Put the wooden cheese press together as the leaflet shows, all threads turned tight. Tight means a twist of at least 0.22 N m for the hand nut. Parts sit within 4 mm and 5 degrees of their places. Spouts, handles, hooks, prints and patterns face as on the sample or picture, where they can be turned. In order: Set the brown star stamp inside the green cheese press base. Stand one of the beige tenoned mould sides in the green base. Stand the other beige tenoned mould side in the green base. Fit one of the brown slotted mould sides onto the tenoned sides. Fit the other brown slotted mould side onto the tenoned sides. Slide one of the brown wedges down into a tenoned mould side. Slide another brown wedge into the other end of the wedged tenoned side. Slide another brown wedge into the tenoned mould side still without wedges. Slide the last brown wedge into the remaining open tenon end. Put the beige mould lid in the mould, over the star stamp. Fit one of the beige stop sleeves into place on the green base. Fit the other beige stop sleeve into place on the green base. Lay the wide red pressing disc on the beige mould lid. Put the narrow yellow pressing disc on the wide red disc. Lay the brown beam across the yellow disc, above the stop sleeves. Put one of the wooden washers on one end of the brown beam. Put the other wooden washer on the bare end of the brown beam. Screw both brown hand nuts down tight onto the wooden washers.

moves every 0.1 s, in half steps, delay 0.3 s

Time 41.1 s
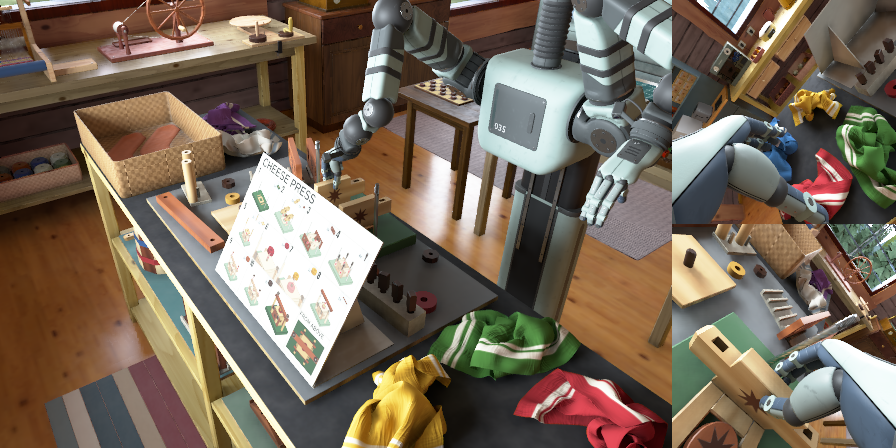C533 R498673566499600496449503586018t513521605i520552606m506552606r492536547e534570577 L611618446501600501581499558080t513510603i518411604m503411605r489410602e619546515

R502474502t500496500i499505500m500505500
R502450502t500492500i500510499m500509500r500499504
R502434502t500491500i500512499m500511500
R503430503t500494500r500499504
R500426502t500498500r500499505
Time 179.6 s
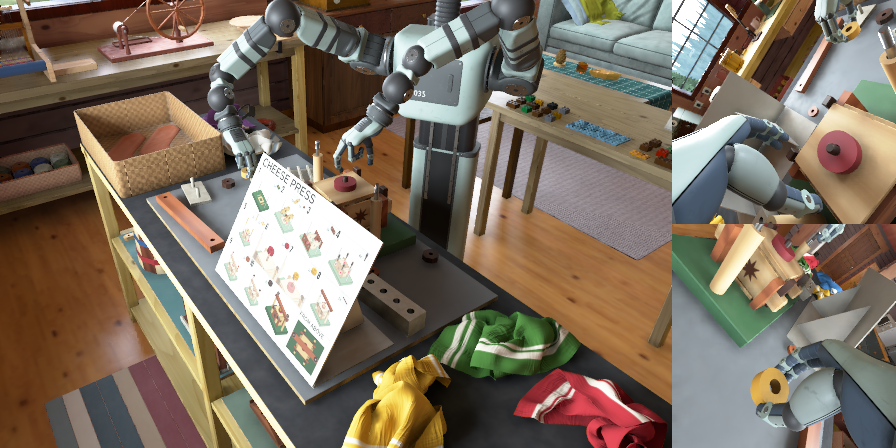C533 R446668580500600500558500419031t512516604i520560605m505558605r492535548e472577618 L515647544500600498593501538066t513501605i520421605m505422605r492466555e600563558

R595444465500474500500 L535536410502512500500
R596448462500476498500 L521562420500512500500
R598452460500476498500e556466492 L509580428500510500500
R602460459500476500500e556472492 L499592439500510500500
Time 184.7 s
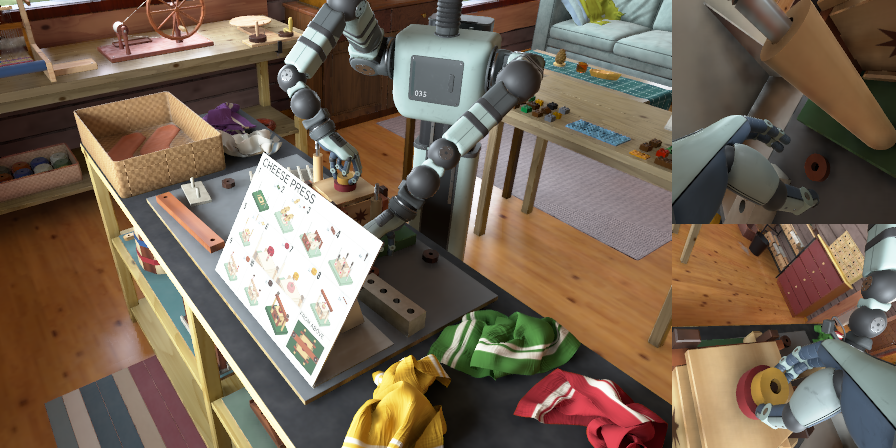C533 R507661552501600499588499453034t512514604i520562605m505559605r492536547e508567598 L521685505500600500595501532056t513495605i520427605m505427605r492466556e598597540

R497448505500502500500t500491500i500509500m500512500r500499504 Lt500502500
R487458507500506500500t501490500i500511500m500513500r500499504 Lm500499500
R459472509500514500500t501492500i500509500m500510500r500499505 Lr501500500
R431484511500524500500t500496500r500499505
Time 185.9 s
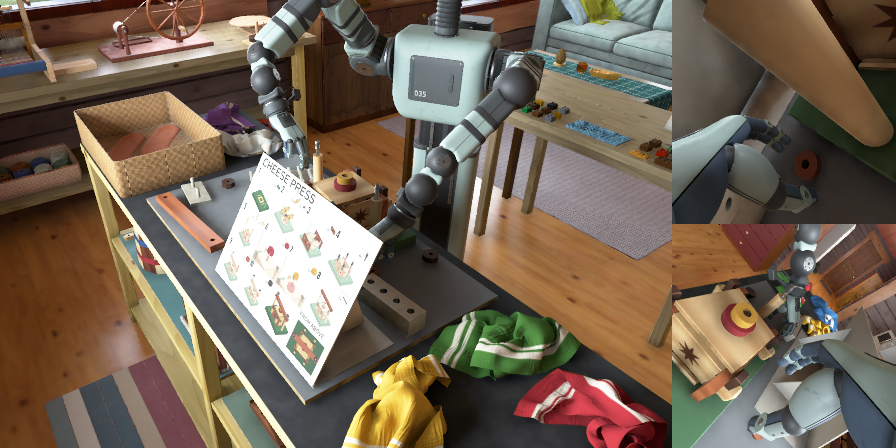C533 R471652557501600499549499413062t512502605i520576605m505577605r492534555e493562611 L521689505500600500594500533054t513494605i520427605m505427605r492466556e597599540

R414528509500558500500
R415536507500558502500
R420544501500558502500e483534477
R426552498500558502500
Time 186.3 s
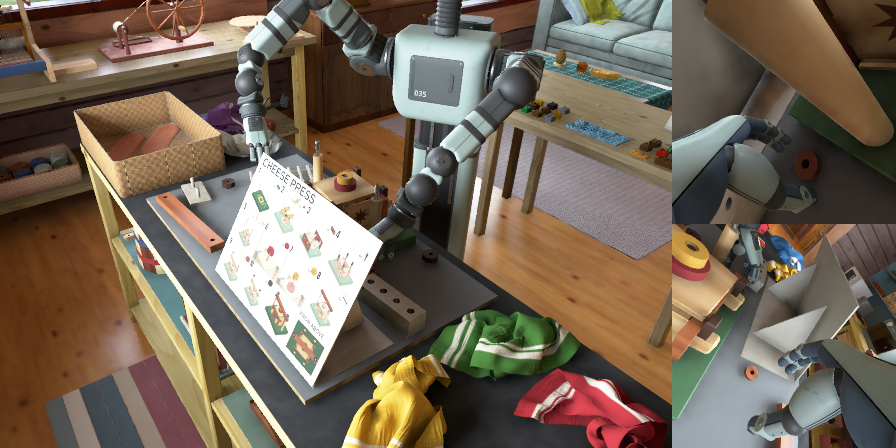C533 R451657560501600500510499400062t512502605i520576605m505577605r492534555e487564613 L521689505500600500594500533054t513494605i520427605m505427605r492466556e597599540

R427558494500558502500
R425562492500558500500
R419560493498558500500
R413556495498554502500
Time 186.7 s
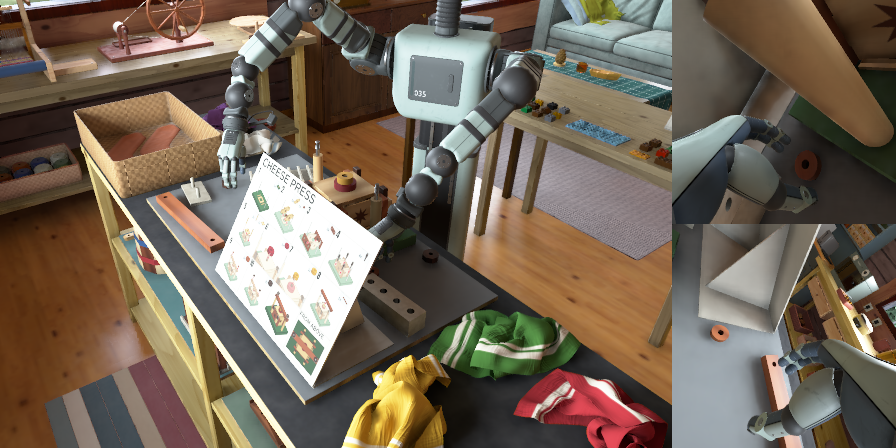C533 R437667560500600500473500404062t512502605i520576605m505577605r492534555e484570610 L521689505500600500594500533054t513494605i520427605m505427605r492466556e597599540

R409550496500548502500
R409542498500542500500
R424532500500532500500
R443524500500522502500
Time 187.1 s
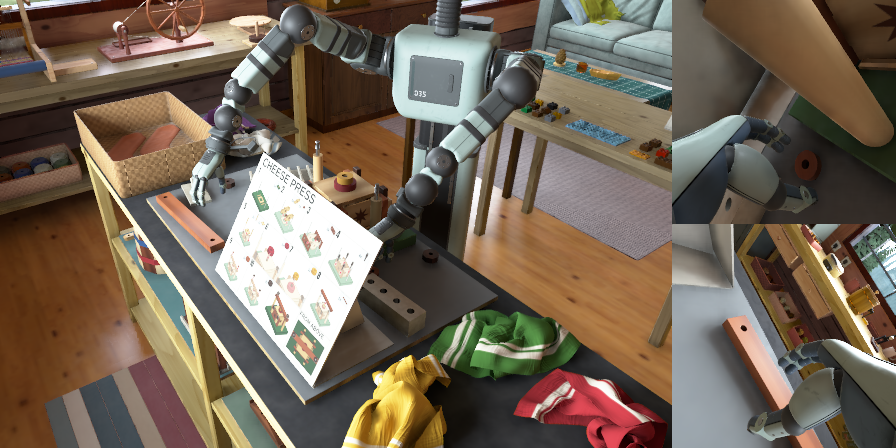C533 R419679558500600500438500422062t512502605i520576605m505577605r492534555e479582605 L521689505500600500594500533054t513494605i520427605m505427605r492466556e597599540

R469510501500512502500
hold
hold
hold
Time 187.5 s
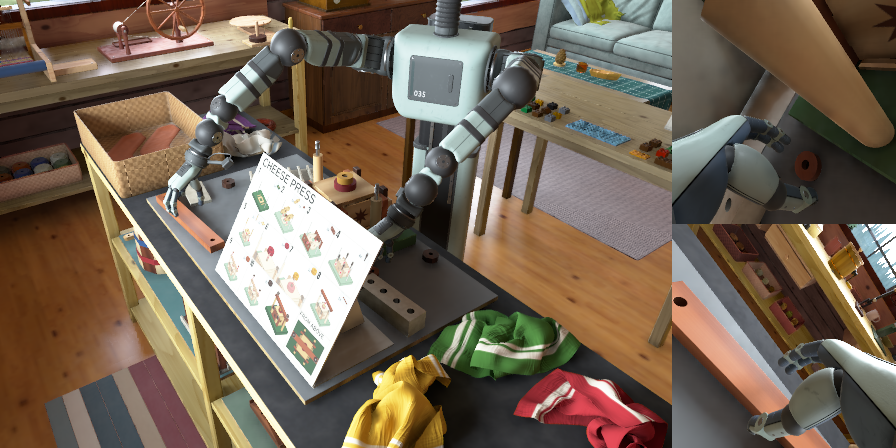C533 R403686558500600501423501437062t512502605i520576605m505577605r492534555e472595605 L521689505500600500594500533054t513494605i520427605m505427605r492466556e597599540

hold
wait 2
R504498501
hold
hold
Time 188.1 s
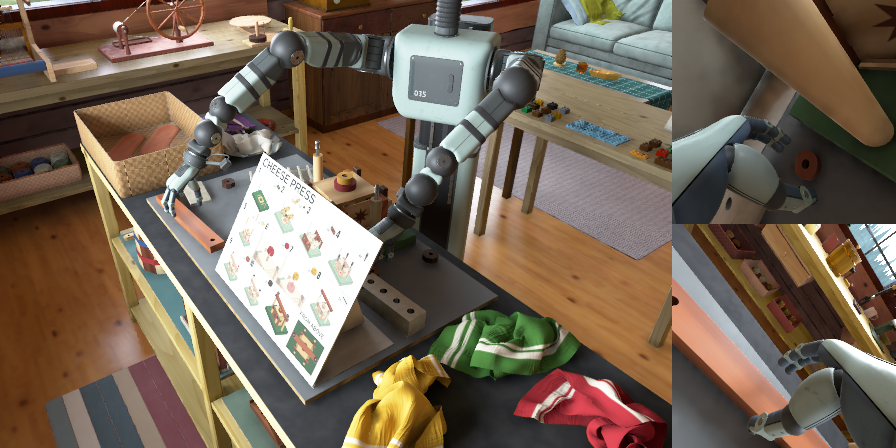C533 R403686558500600501422500437062t512502605i520576605m505577605r492534555e471597605 L521689505500600500594500533054t513494605i520427605m505427605r492466556e597599540

hold
R504512501498498500500t500503500i500497500m500497500
R504528501t500505500i500496500m500495500
R504536501i500496500
R504532501t500505500i500496500m500495500
R504520501t500504500i500495500m500495500
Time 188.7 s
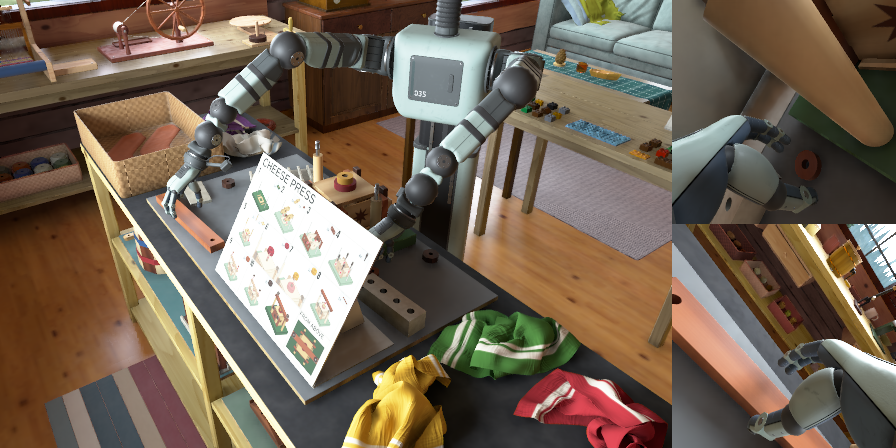C533 R403689558500600500423500437058t512504605i520574605m505574606r492534555e471599605 L521689505500600500594500533054t513494605i520427605m505427605r492466556e597599540

Rt500504500m500495500
R502496502t500504500i500495500m500495500
Rt500504500i500495500m500495500
Rt500504500i500495500m500495500
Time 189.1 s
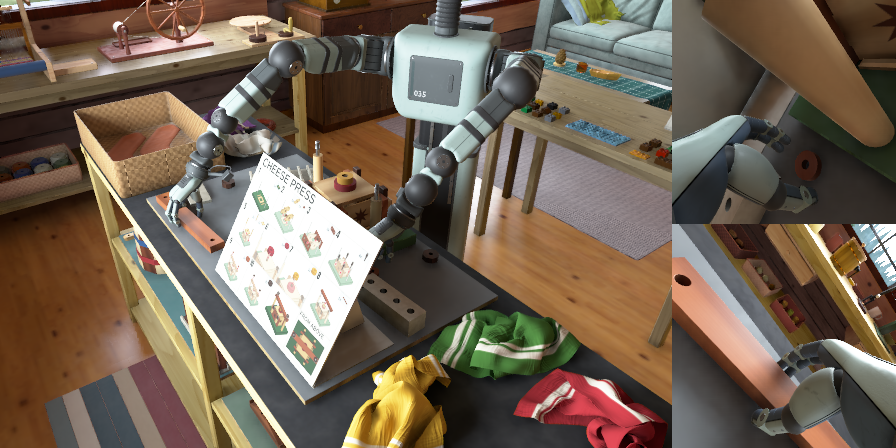C533 R404694557500600500423500436049t513508605i520569605m505569606r492534555e470603604 L521689505500600500594500533054t513494605i520427605m505427605r492466556e597599540

Rt500504500i500495500m500494500
Rt500504500i500494500m500494500
Rt500500499i500499500m500499500 L502486502
Rt501511498i499495499m500495498r500500499 L502464502
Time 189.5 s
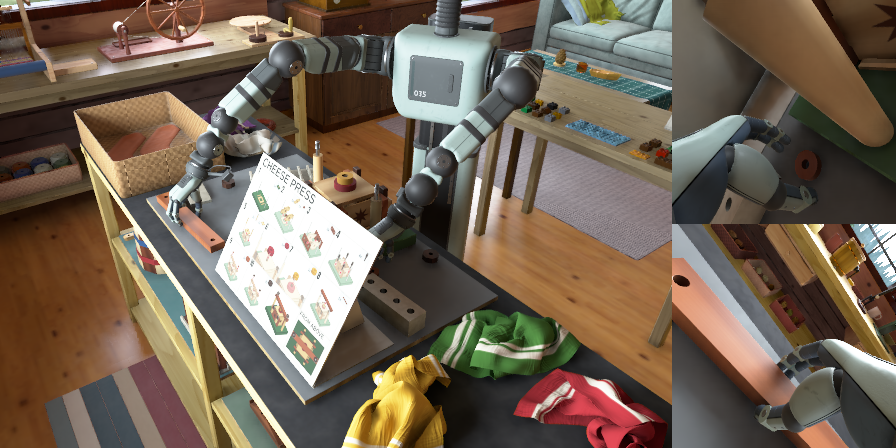C533 R403694557500600500423500436038t513513605i520564606m505563606r492534555e470603604 L521689505500600500594500533054t513494605i520427605m505427605r492466556e597599539

Rt502523495i499491498m500491496r500500498 L513448501
Rt502530492i498487497m500487495 L531444499e533466499
Rr500500497 L552444497
Rt502529492i498485496m499485495 L571442495
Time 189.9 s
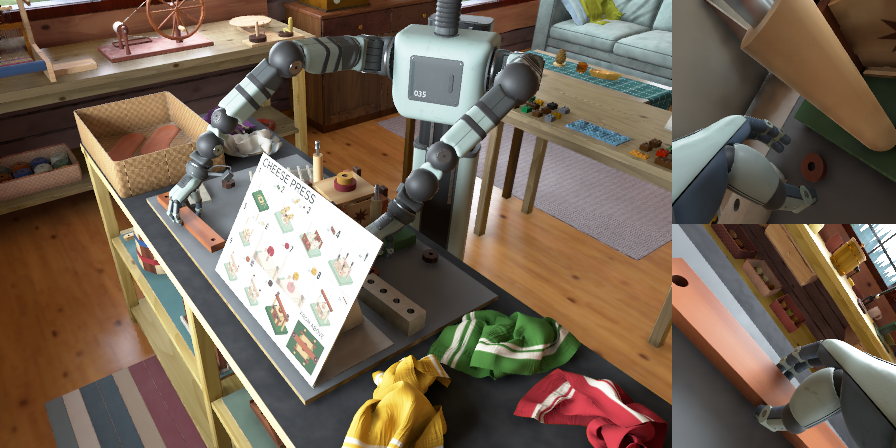C533 R403694558500600500423500437036t513513604i520562605m505562605r492534555e470603604 L521684505500600500594500533054t513494605i520427605m505427605r492466556e598597540

R504484501i499485496r500500498 L587446495
R502460502r500500498 L596452497502498500500
R511444502 L598462497
R528444506r500500498 L599466494
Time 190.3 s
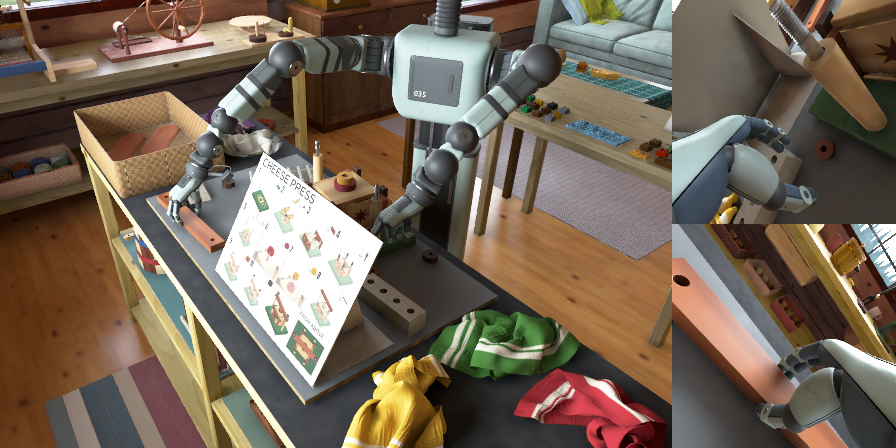C533 R404694558500600500423500437034t512514604i519561605m505561605r492534551e470602604 L535671503500600499594500533054t513494605i520427605m505427605r492466556e613585540

R551450509500502500500 L587474493
R575448514r500501498 L568478493
R594444516500502500500 L544484496
R602444514500502500500
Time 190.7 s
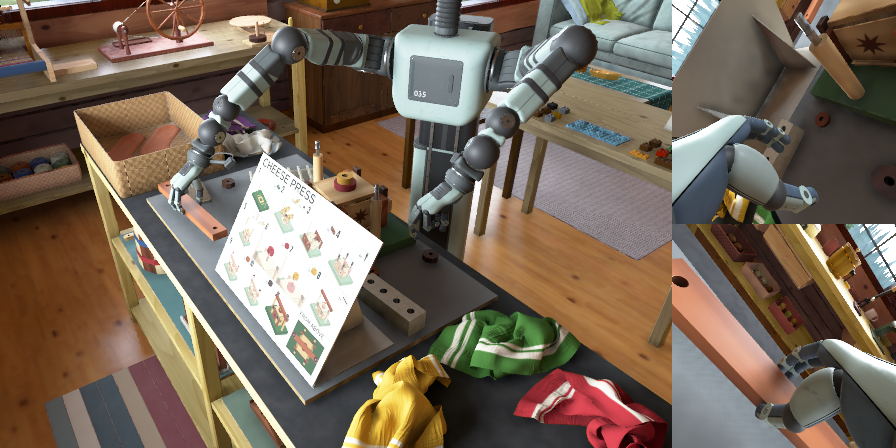C533 R408683558500600500422500437034t512514604i520561605m505561605r492534549e474590604 L554664502500600500594500534054t513494605i520427605m505427605r492466556e629578543

R601444512500504500500 L504498501500500502500
R602446508r499501499
R602444506502504500500e586440499
R601442502502504500500e593446502 Le501506496
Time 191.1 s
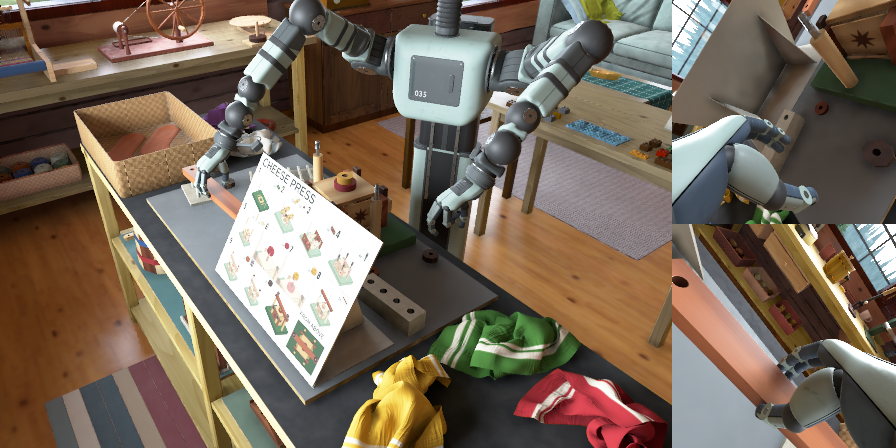C533 R426673561499600499421499438034t512514604i520561605m505561605r492535548e484576604 L560662501500600500594500534054t513494605i520427605m505427605r492466556e633577544

R600440498500506500500
R597440495 L503498503
R596438491500504498500
R593436487502504498500e570462538
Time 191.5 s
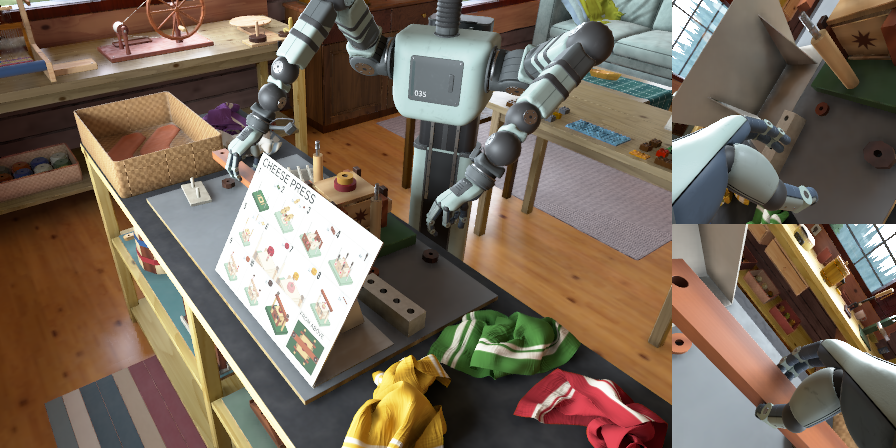C533 R449660561499600499419499441034t512514604i520561605m505561605r491536547e507560605 L560663501499600500594501534054t513494605i520427605m505427605r492466556e634578544

R590436482502504500500e542462550
R587434477500504500500e524466552
R586436471500504498500e518476543
R586436464500504498500e517484531
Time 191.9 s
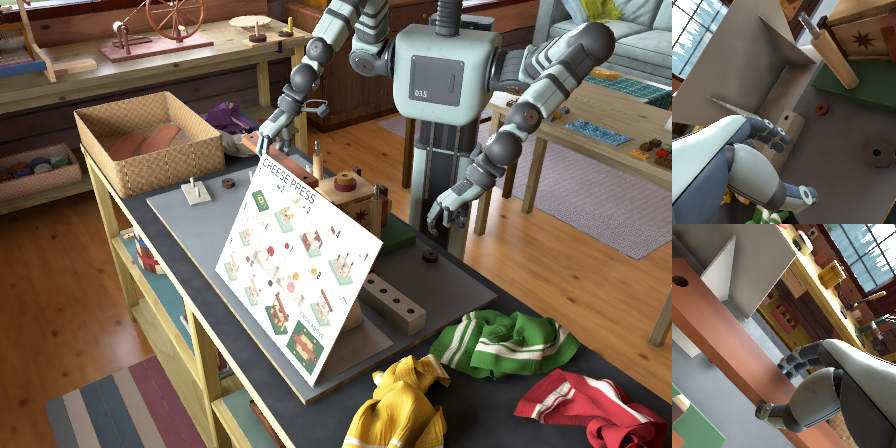C533 R469647558499600500417499444034t512514604i520561605m505561605r491536547e523551613 L560662501499600500594501534054t513494605i520427605m505427605r492466556e634578544

R582450465500504500500e508492517
R576470473e498498502
R569500489500502498500e488504492
R569526507500502498500e485506487
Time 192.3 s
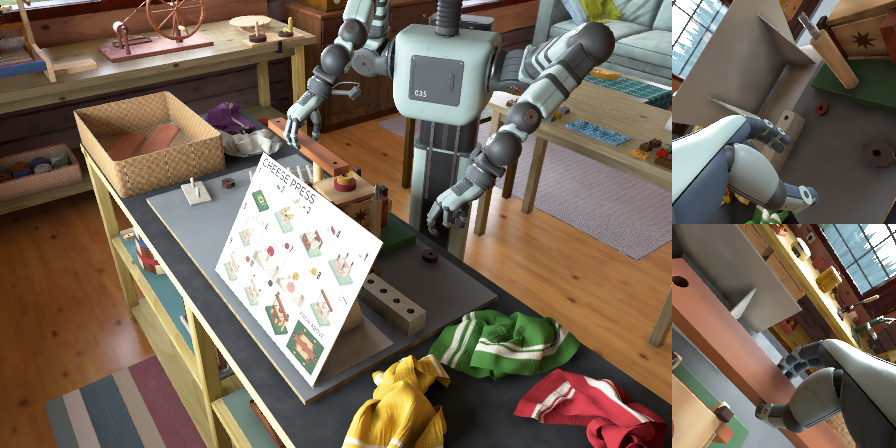C533 R487635551499600500416499446034t512514604i520561605m505561605r491536547e527547621 L560662501499600500594501534054t513494605i520427605m505427605r492466556e634578544

R566538522e486508485 L498498502
R559536526e490508484
R540522522e497508486
R519510512
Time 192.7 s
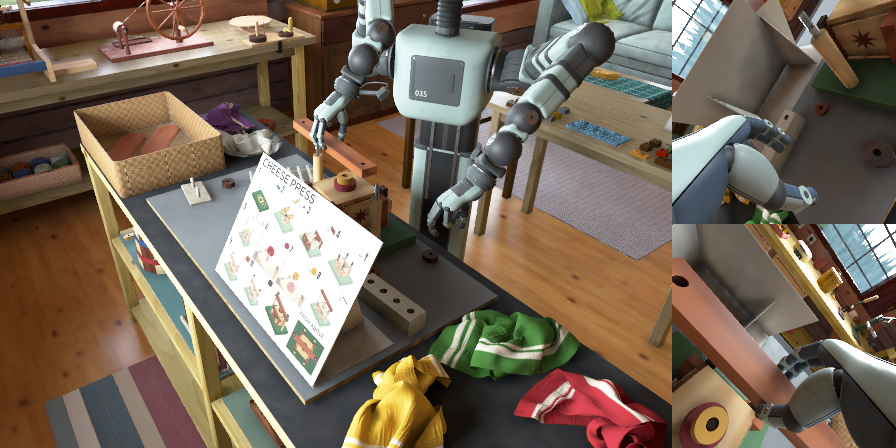C533 R501639550500600500415500447034t512514604i520561605m505561605r491536547e524547620 L560663501499600500594501534054t513494605i520427605m505427605r492466556e634578544

hold
hold
hold
hold
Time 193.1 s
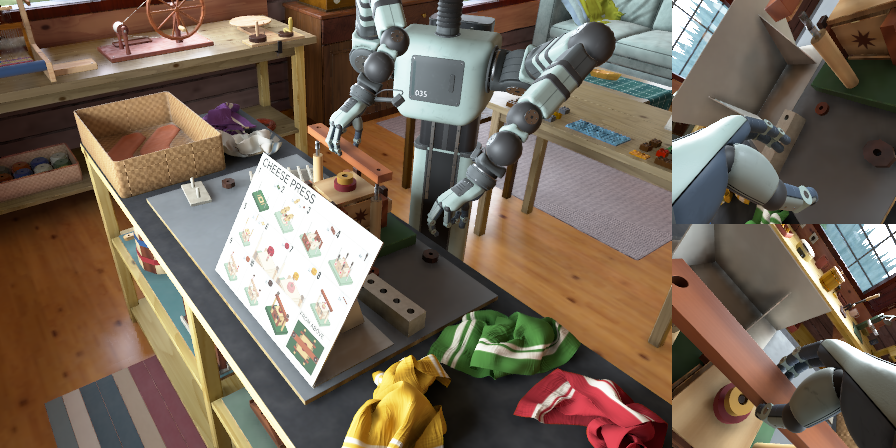C533 R507642553500600500415500447034t512514604i520561605m505561605r491536547e524548619 L560662501499600500594501534054t513494605i520427605m505427605r492466556e634578544

R499498504
R497498505 L499498504
L497498505
hold
L499498504
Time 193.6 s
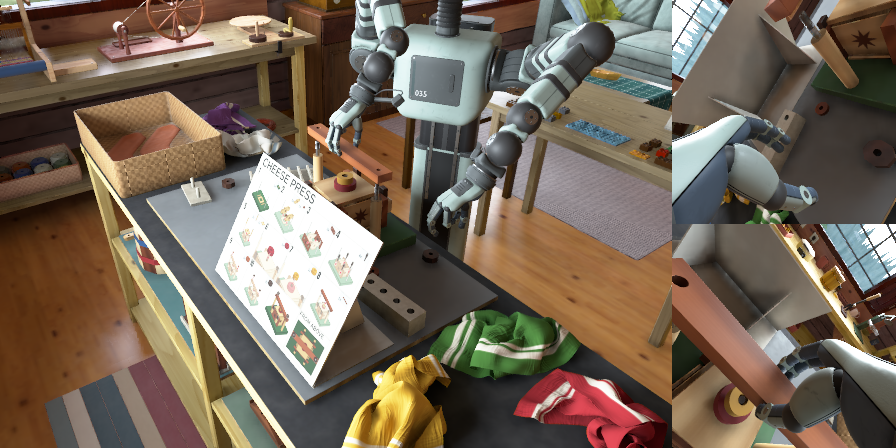C533 R507642553500600500415500447034t512514604i520561605m505561605r491536547e524548619 L560662501499600500594501534054t513494605i520427605m505427605r492466556e634578544

hold
R498500502
R497512503498500500500
R495522503
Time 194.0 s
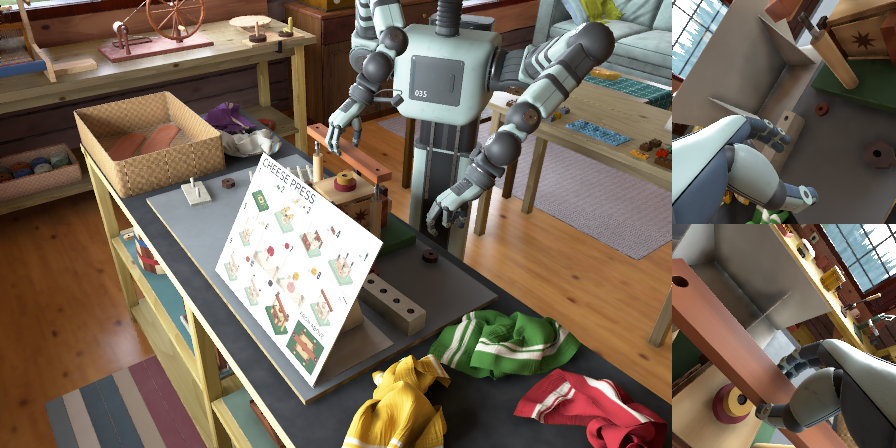C533 R506642553500600500415500447034t512514604i520561605m505561605r491536547e524548619 L560662501499600500594501534054t513494605i520427605m505427605r492466556e634578544

R497524503
R498520502
R499510504t502530491m500487496r500501500
hold
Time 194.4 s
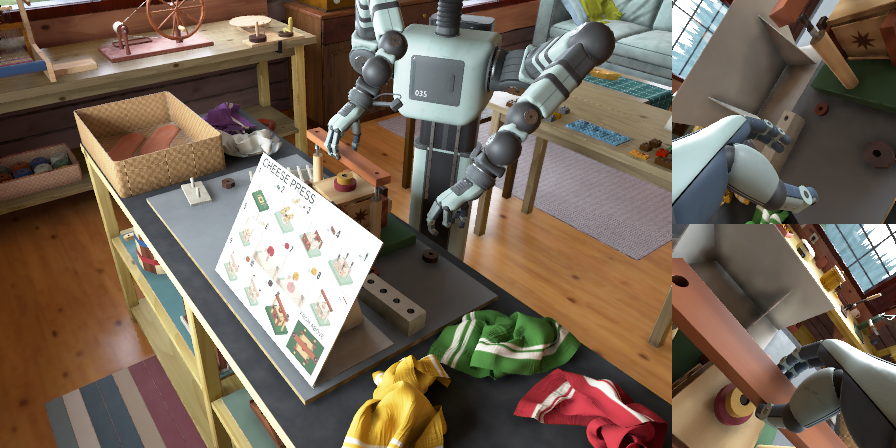C533 R506646553500600499415499447034t512514604i520561605m505561605r491536547e524549616 L560662501499600500594501534054t513494605i520427605m505427605r492466556e634578544

hold
hold
R498510502
R498522502
R501528504
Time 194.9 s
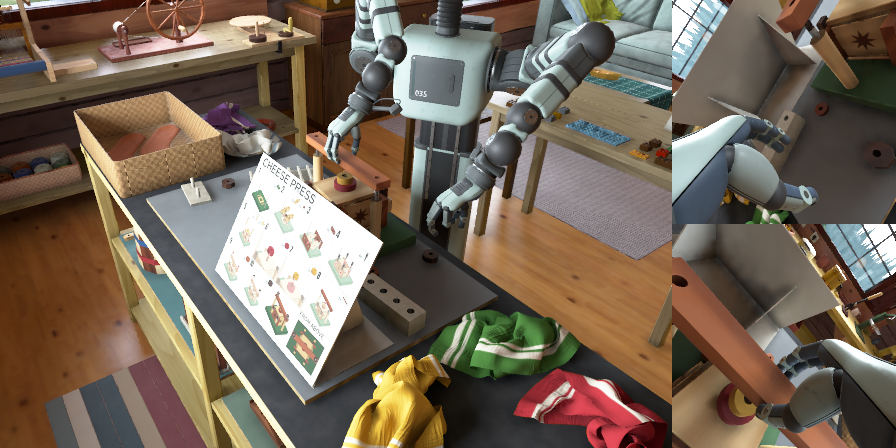C533 R506647553500600499415499447034t512514604i520561605m505561605r491536547e524550615 L560662501499600500594501534054t513494605i520427605m505427605r492466556e634578544

R500524502
R498514502
hold
R499498504
